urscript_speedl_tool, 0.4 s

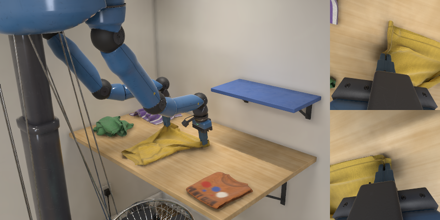R 161 790 1687, 10 99 9, 56 2 -83, 4. L -18 753 1848, 8 100 6, 73 -1 -68, 2. Base. Camera 815, -1 34 94, 100 4 0

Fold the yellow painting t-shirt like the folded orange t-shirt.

speedl(in_tool([0.000, 0.000, 0.000, 0.00, 0.00, 0.00]), a=5) # right
rq_move(253) # right
speedl(in_tool([0.009, 0.081, 0.000, 0.04, 0.00, 0.12]), a=5) # left
rq_move(255) # left
set_base([0.000, 0.000, 0.000])
